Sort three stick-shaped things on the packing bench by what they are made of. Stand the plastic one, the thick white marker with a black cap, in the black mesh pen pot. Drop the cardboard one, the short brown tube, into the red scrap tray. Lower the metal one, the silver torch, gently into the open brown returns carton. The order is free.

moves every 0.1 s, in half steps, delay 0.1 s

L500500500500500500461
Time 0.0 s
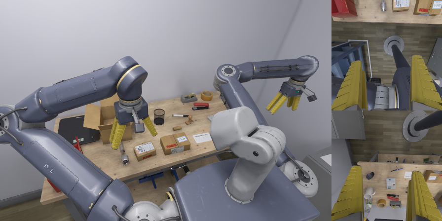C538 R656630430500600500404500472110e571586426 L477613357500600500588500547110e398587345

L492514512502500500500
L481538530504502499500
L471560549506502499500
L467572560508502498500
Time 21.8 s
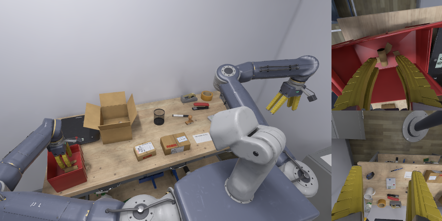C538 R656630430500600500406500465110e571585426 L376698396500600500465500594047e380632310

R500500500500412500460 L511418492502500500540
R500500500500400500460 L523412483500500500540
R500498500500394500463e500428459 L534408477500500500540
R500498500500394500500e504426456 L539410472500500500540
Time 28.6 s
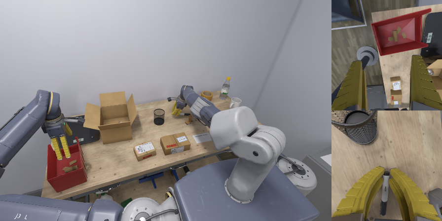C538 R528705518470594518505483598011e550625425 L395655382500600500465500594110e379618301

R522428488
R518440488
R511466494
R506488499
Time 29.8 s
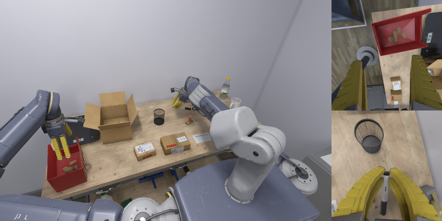C538 R523686514453587515506486599011e548609423 L395655383500600500465500594110e379618301

R442456487497496537500e502488498
R440456485497496537500e500492500
R442458487497496537500e498500498
R444458486497496537500e500502500
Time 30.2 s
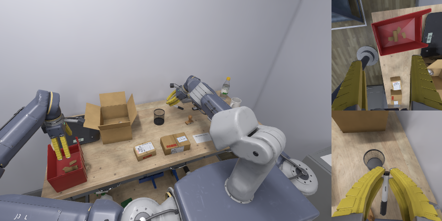C538 R511677511432572512507489599011e548607422 L395655383500600500465500594110e379618301

R442458485495496538500e498506500
R442456485495496538500e496510499
R442458485495496538500e491518498
R440460485495496538500e489520498
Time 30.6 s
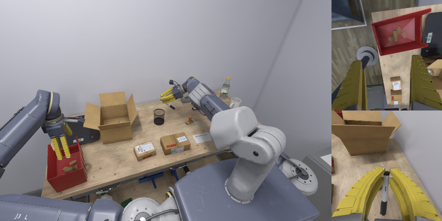C538 R499668508415552508506494600011e547609422 L395655383500600500465500594110e379618301

R440460485495496538500e492520500
R442460485495496536500e489522496
R446466484494496534500e489524496
R450474485496498531500e491522498
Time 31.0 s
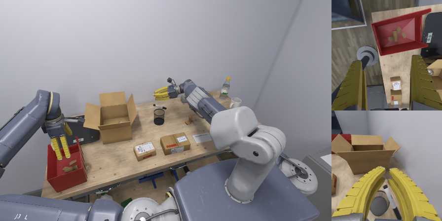C538 R487660504405530504504499600008e544613421 L395655383499600500465500594110e379618301

R470484492498498519500
hold
R502500500500500502500
hold
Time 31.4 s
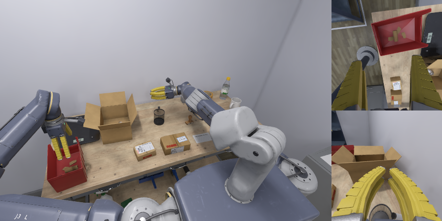C538 R483658503402521503503501600008e544615421 L395655383499600500465500594110e379618301

hold
hold
hold
hold
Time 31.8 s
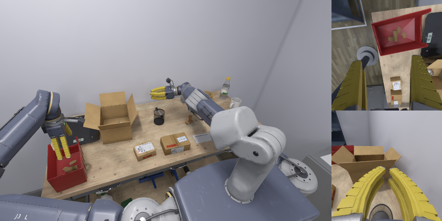C538 R483658503402521503503501600008e544615421 L395655383500600500465500594110e379618301

hold
hold
hold
hold
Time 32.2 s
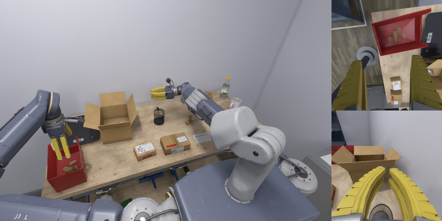C538 R483658503402521503503501600008e544615421 L395655383500600500465500594110e379618301

hold
hold
hold
hold
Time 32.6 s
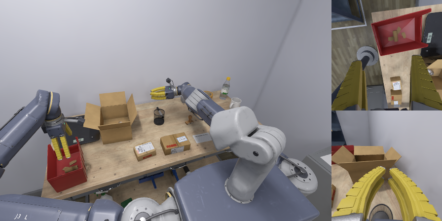C538 R483658503402521503503501600008e544615421 L395655383500600500465500594110e379618301

hold
hold
R504508522499508496540
R509518545500518490540
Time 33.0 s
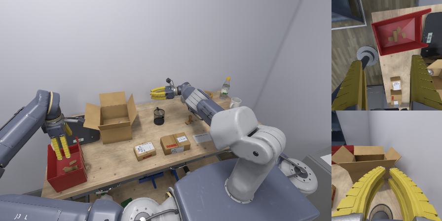C538 R483659505403522505505501600008e544615421 L395655383500600500465500594110e379618301

R514528562499526486540
R518532570497532482540
R522536573496534480540
R528540570496534480540
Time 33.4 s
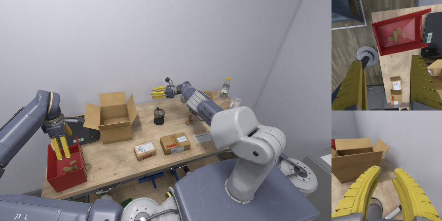C538 R487665518409534523525501597047e546619423 L395655383499600500465500594110e379618301

R531544565495536483540
R534546561493536483540
R537550552493536483540
R540552547492534481539
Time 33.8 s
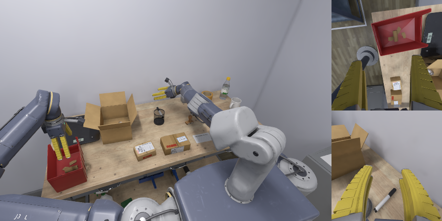C538 R494675531422546542548501588084e548623424 L395655383499600500465500594110e379618301

R538554539491534483500
R541556535489534484500
R540554525489532486500
R536550517491530487500
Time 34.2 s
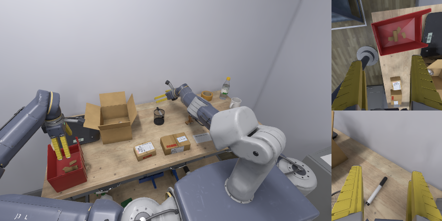C538 R502686538439558554567501575110e548628424 L395655383499600500465500594110e379618301

R528548509492526489500
R521544504492520491500
R507542496
R496538493
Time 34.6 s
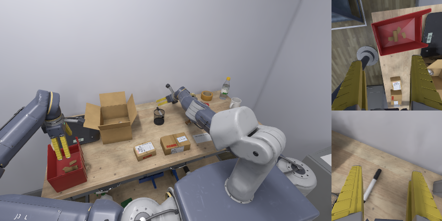C538 R506696539450564559576500565110e546633423 L395655383499600500465500594110e379618301

R493524493
hold
hold
hold
hold
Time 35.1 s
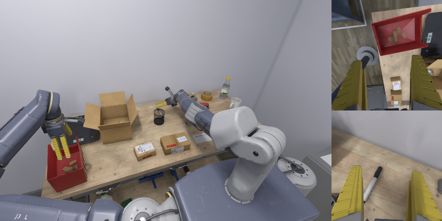C538 R505699538450564559576500565110e546634422 L395655383500600500465500594110e379618301

R497528496e504510501
R495554493
R494564491
R496552493
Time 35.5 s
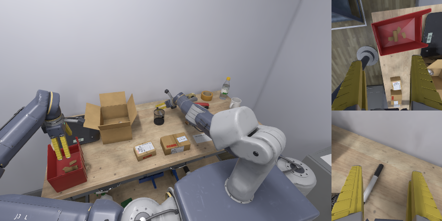C538 R505707537450564559576500565110e547639423 L395655383500600500465500594110e379618301

R497540494
R497532496
R498516498
hold
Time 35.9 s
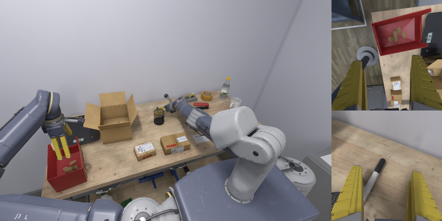C538 R504714536450564559576500564110e549645423 L395655383500600500465500594110e379618301

hold
R500500500500500500460
R500500500500500500460
R500500500500500500460
R500500500500500500460
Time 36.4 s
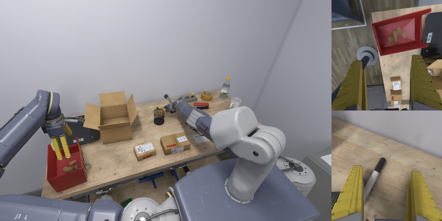C538 R504714536450564559576500564099e549645423 L395655383500600500465500594110e379618301

R500500500500500500460
R500500500500500500460
R500500500500500500460
R500500500500500500460
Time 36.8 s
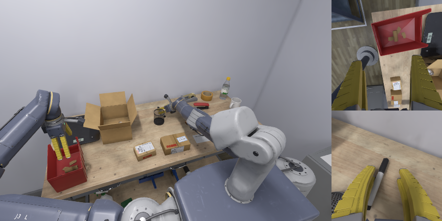C538 R504714536450564559576500564046e549644423 L395655383500600500465500594110e379618301

R500500500500500500463
hold
hold
hold
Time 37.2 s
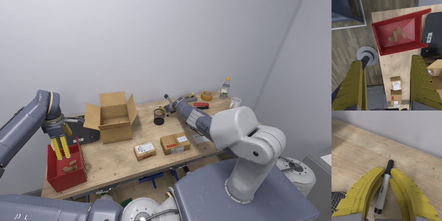C538 R504714536450564559576500564014e549644423 L395655383500600500465500594110e379618301

hold
hold
R509494484500494500495
R520486468500484500500
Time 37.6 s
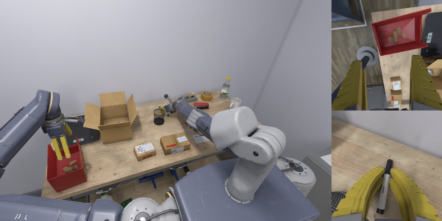C538 R505714535449564558575500566014e547643422 L395655383499600500465500594110e379618301

R529484451500476500500
R536488444498472498500e480450492
R536496444498472498500e489460496
R535500448498474500500e498474500
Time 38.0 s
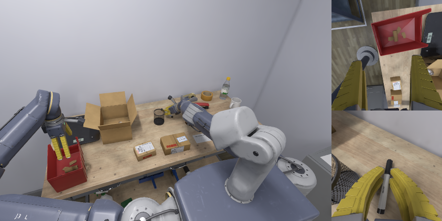C538 R511711525440564549563500578014e542633420 L395655383500600500465500594110e379618301

R528506456498478500500e500486502
R524508465500482500500e505492503
R517512472500486500500
R513512481500490500523
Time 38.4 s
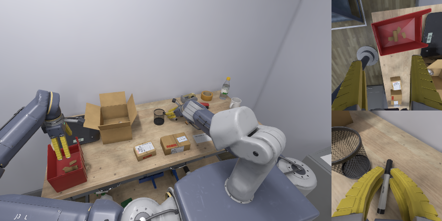C538 R516713517434563541552500585014e542630420 L395655383500600500465500594110e379618301

R506508491
hold
hold
hold
